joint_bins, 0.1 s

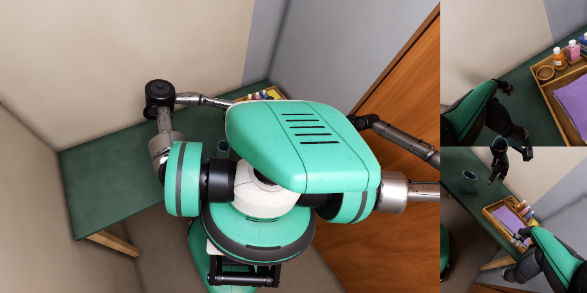R joints 45 111 -52 136 107 -36 -20, 347 -291 167, -1 0 -100, 74 67 0, 60, tips 15 9 125, 24 85 126, 6 84 126, -10 40 66, -22 39 59. L joints 96 25 -101 117 58 -105 130, 425 50 139, 2 0 -100, -77 -64 -1, 84, tips 15 3 124, 24 -96 125, 7 -96 125, -10 -40 66, -21 -39 59. Torso joints 283. Base. Camera -205 132 940, 53 -2 -85, 3 -100 4

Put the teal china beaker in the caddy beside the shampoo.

124 125 127 126 123 130 130 160 128 128 128 128 128 128 128 128 128 128 128 128 128 128 128 136 131 116 144 133 132 145 223 128 128 128 128 128 128 128 128 128 128 128 128 128 128 128 133 128 128 128
